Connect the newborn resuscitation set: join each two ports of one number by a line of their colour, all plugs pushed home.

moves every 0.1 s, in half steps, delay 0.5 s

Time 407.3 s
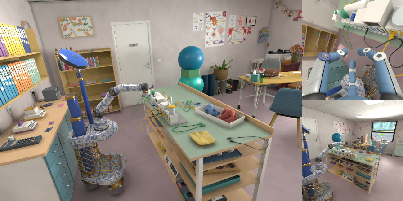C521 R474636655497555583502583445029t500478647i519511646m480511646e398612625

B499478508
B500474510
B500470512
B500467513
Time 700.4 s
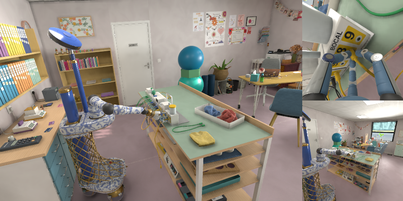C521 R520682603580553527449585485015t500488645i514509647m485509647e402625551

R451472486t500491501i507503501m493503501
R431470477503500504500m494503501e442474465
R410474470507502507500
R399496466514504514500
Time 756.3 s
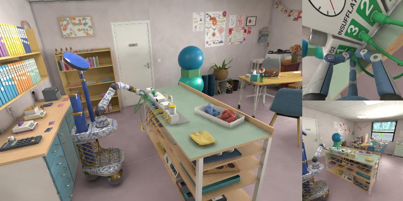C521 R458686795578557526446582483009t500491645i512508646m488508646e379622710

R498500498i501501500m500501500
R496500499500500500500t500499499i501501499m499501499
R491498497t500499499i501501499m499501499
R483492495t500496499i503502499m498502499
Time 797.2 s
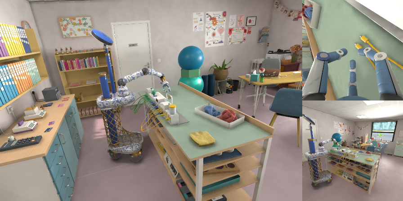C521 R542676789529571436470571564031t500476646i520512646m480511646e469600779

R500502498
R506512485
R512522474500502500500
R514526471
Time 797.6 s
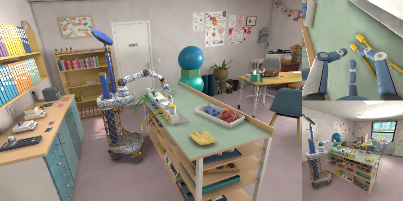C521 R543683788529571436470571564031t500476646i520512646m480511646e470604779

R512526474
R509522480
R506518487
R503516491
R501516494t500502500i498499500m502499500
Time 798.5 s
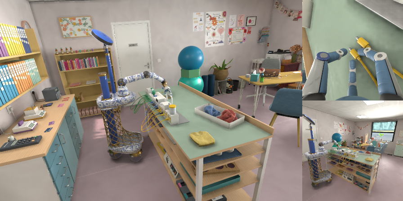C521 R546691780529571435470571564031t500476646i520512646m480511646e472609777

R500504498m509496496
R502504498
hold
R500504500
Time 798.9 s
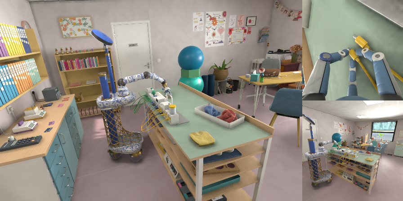C521 R546693780529571435470571564019t500482647i516508646m484508647e472610777

hold
hold
hold
hold
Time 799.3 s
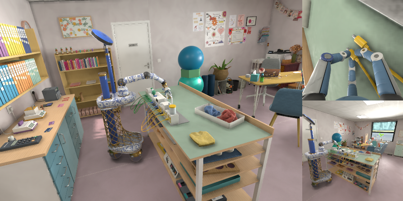C521 R546694780529571436470571564014t500486645i515505645m486506645e472611777

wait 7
R500500498
R502496498
R502480498
R500458498e496476487
R498426498500500498500
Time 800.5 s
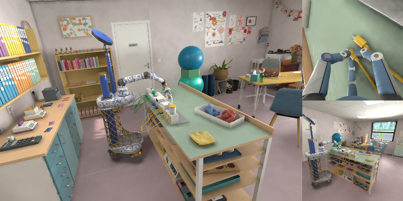C521 R546694780529571435471571564014t500486645i515505645m486505645e472611777

R497402496497498496500
R495386495494496491500
R494380491491494485500
R494378489489492484500
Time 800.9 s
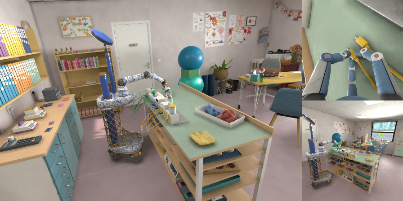C521 R546691779529571435470571564014t500486644i515505645m486506645e472610776

R492380489487492482500
R492380489487492482500e459432486
R494378487487492482500
R494378487489492482500
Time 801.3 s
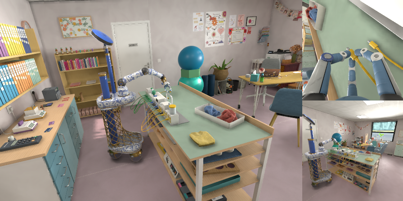C521 R546669778535567434473574561014t500486644i515505645m486506646e469596773

R492380487489490482500
R494380487487490482500
R494380487487492482500
R494380489489492480500e450456490
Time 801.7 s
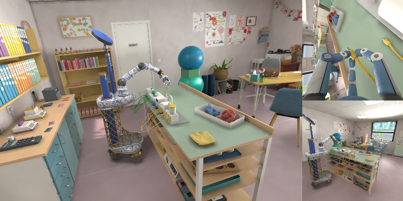C521 R545642776548555432480583552014t500486644i515505645m486506646e460579770

R494378487489490480500
R494378487489490482500
R494380489489490482500
R495380493487490480500
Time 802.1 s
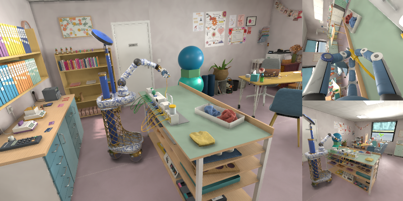C521 R544615773560541431488589543014t500486644i515505645m486506646e448565768

R496382490487490480500
R497394494489490482500
R496408499491490483500
R496422501491492485500i491498497
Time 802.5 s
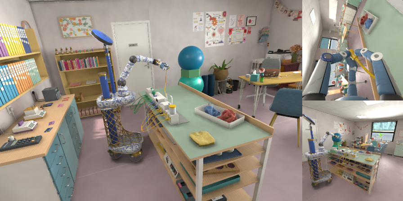C521 R543588770570526433499594535014t500486644i515505645m486506646e436556766

R496434501491492485500
R496440503491492485500
R497440505492492487500
R497438505492492487500i491498496
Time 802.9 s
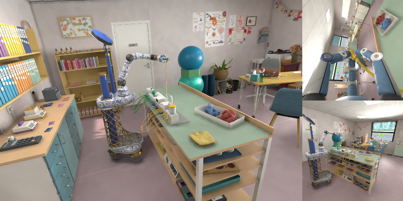C521 R542563769577510437510596527014t500486644i515505645m486506646e426550766

R496434503494492487500
R496420503493492485500m507497497e489496494
R494404503491492485500
R494398503491492485500
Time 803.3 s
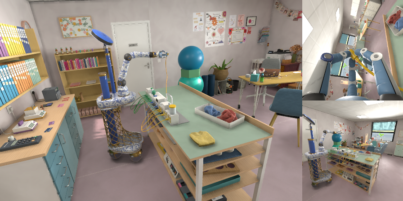C521 R542548770581498442518596522014t500486644i515505646m486506646e421548766

R495396505491490485500t500502500
R497396505491490485500
R496396503491492485500
R497398505491492485500
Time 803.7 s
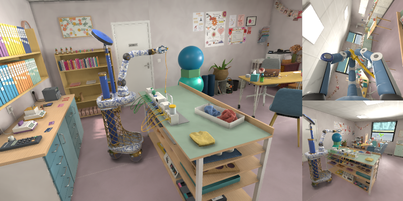C521 R541532771584487447527595518014t500486644i515505646m486506646e418547766

R495402505491492485500
R496420503492492487500
R498442500494494491500
R498470500t500502499
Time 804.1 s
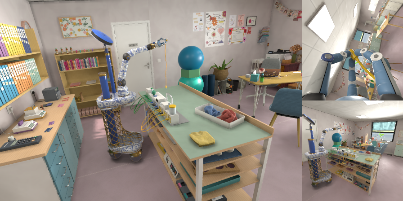C521 R540508772585475454535592515014t500487645i515505646m486506646e417546766

R500490502
R500498500
hold
hold
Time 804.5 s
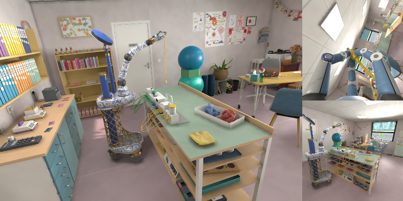C521 R540490773585466460542590512014t500487645i515505646m486506646e421548767

hold
Rm508497497
hold
hold
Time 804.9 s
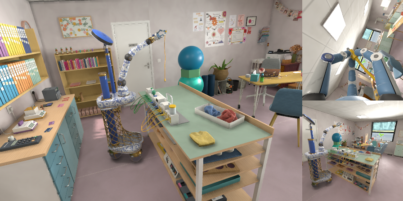C521 R540486773585464461544589512014t500487645i515506646m486506646e423548767

Ri491498496
hold
hold
hold
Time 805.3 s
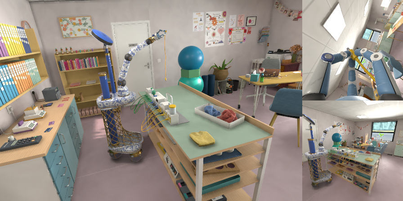C521 R540486773585464461544589512014t500487645i515506646m486506646e422548767

hold
hold
hold
hold
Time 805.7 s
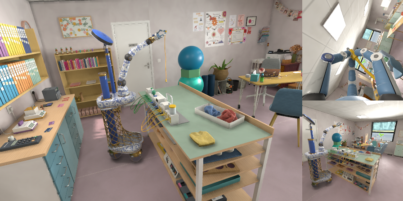C521 R540486773585464461544589512014t500487645i515506646m486506646e422548767

hold
hold
hold
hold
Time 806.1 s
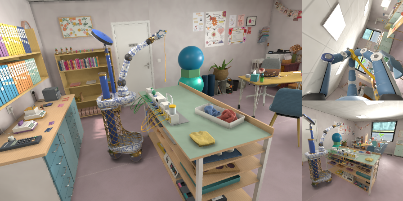C521 R540486773585464461544589512014t500487645i515506646m486506646e422548767

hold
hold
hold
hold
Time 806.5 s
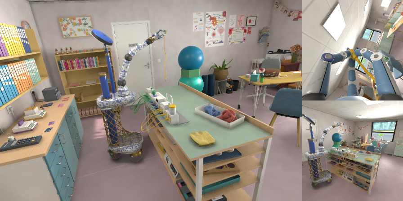C521 R540486773585464461544589512014t500487645i515506646m486506646e422548767

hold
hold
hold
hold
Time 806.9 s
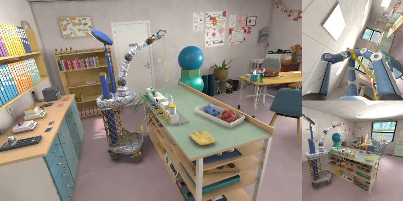C521 R540486773585464461544589512014t500487645i515506646m486506646e422548767

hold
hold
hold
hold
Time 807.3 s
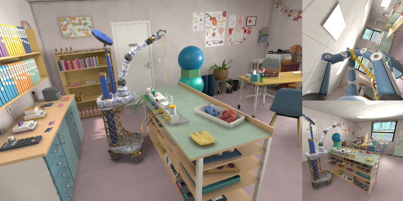C521 R540486773585464461544589512014t500487645i515506646m486506646e422548767

Rm508498496
hold
hold
hold
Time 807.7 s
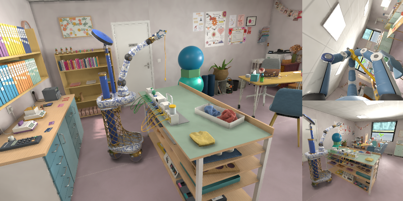C521 R540486773585464461544589512014t500487645i515506646m486506646e422548767

hold
hold
hold
B499498500
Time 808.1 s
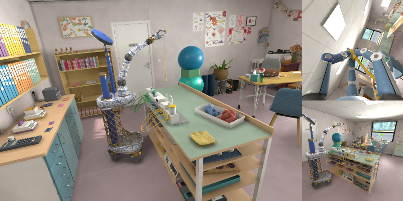C521 R540486773585464461544589512014t500487645i515506646m486506646e422548767

B498495500
B496492500
B494489500
B492485500
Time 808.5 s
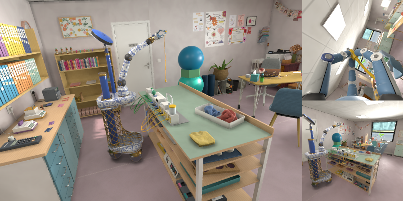C521 R540486773585464461544589512014t500487645i515506646m486506646e422548767

B491482500
Ri490498496 B490479500
B488477500
B486474500
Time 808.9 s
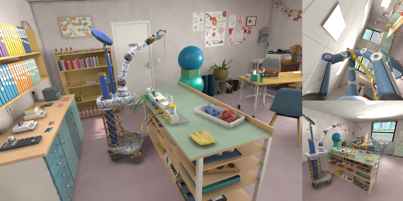C521 R539486770585464461544589512014t500487645i515506646m486506646e422548765

B485471500
B484468500
B483466500
B482465500
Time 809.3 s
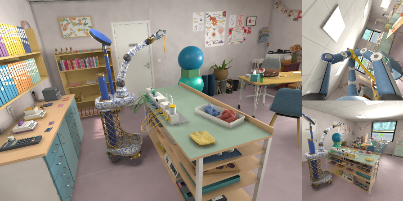C521 R537486761585464461544589512014t500487645i515506646m486506646e420548756

Rm507497497 B481463500
B480460500
B479458501
Rm508498497 B478457501
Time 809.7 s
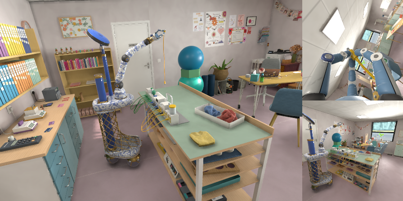C521 R534486749585464461544589512014t500487645i515506646m486506646e417548742

B477456500
B477455500
B477454500
B476454500
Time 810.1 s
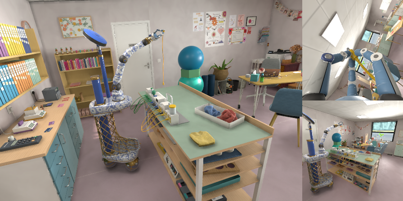C521 R530486728585464461544589512014t500487645i515506646m486506646e413548724

B476453500
B476453500
B476453500
B476454500
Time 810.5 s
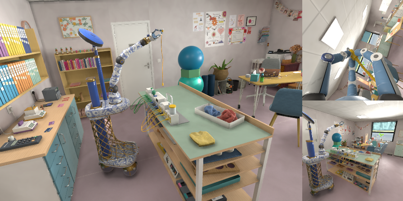C521 R526486710585464461544589512014t500487645i515506646m486506646e409548703

B477454500
B477454500
B477455500
B477456500
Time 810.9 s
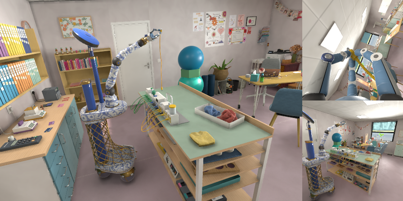C521 R521486687585464461544589512014t500487645i515506646m486506646e404548680

B479458500
B480459501
B480461501
B481463500
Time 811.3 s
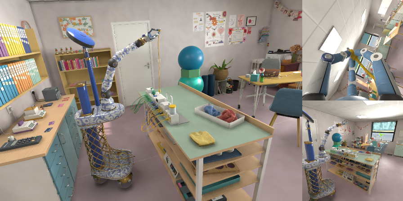C521 R516486662585464461544589512014t500487645i515506646m486506646e399548658

B482465500
B483467500
B484470500
B486472500
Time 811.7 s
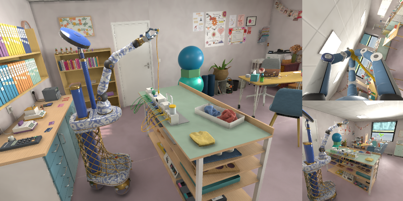C521 R512486642585464461544589512014t500487645i515506646m486506646e395548638

B487474500
B488477500
B490481500
B492484500
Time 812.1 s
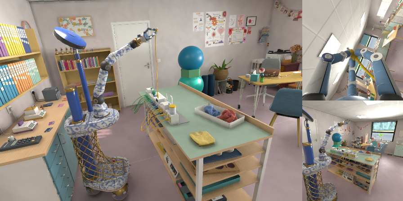C521 R508486625585464461544589512014t500487645i515506646m486506646e391548620

B493486500
B494489500
Rt500501499 B496493500
B498496500
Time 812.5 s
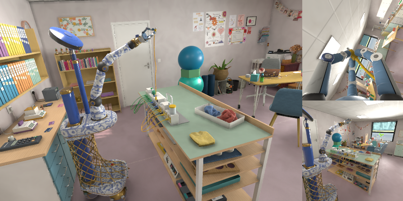C521 R506486614585464461544589512014t500487645i515506646m486506646e388548608

hold
hold
hold
hold
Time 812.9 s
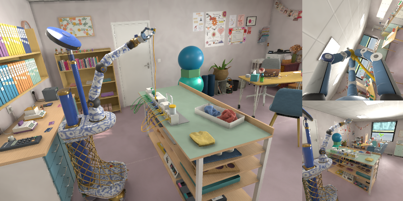C521 R504486606585464461544589512014t500487645i515506646m486506646e387548601

R498524511487500506500
R497554519472500513500
R493582507461504521500
R494602487456506526500
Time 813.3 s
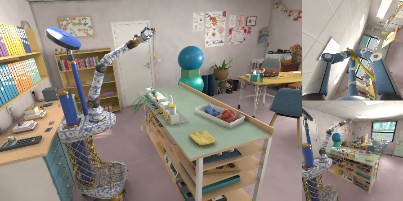C521 R504486606585464461544589512014t500487644i515506646m486506646e387548600

R494610477458506527500
R494612475462504529500
R493612473468502528500
R495612468474502529500i491497495
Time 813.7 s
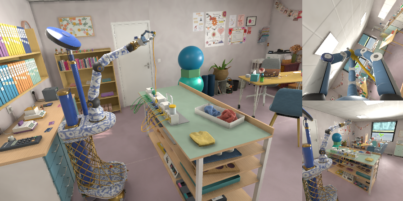C521 R503494609587464466538592498014t500487644i515506646m486506646e381546599

R495612468479500530500
R495610468483498529500
R492610465486496529500i492497496m509498496
R492610463491496530500
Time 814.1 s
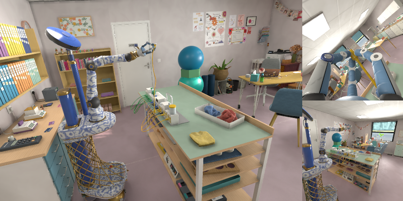C521 R502519605592471473519593468014t500487644i514506646m486506646e367543600

R494612463495496531500
R494610464497494531500
R497610470501494530500
R500610478505494532500
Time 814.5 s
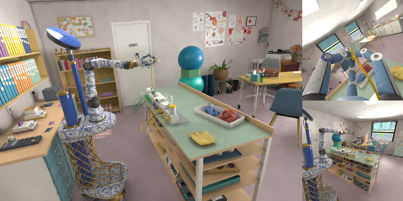C521 R500544598597487478501588453014t500487644i514506645m485506646e360542602

R509610490509492531500
R514610500511490531500
R516610501515490530500
R518608501519490529500t499501500m510498496
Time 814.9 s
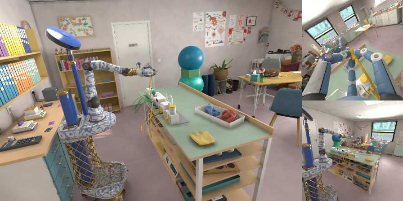C521 R499570590598508482484585449014t500487644i514505645m485506646e359542602

R520608501523488527500t499501500
R521608503525488526500t499501500
R519608503527490526500t499501500
R519608505526490524500t499501500i492498497
